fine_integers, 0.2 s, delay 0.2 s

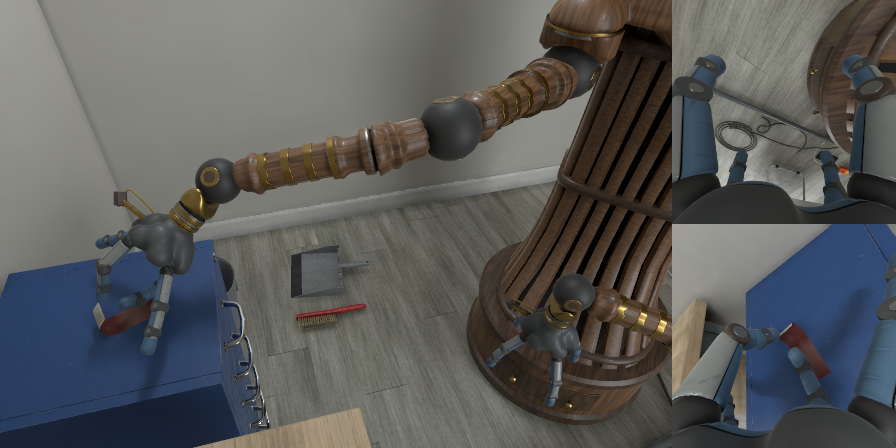R 973 -786 846, 75 -34 -57, -52 23 -82, 26, tips 0 -23 179, 146 0 157, 0 23 179, -146 0 157. L 401 -73 428, -1 -3 -100, -82 -57 2, 195, tips 0 110 179, 110 0 179, 0 -110 179, -110 0 179. Camera 1208 -170 1502, -62 -39 -68, -52 85 -1
97268,-78593,84584,-13091,20196,-10599,2593,0,-2265,17924,14573,2,15727,-5,2288,17896,-14574,1,15726,40137,-7254,42818,27588,-14371,132,19540,0,10974,17884,10984,0,17878,-2,-10977,17882,-10985,1,17878

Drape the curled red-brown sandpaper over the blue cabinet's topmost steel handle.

99839,-79806,82753,-13045,20127,-10687,2570,0,-2249,17918,14580,2,15719,-4,2297,17932,-14581,1,15717,40138,-7239,42804,27587,-14369,142,19540,0,10974,17884,10984,0,17878,-2,-10977,17882,-10985,1,17878
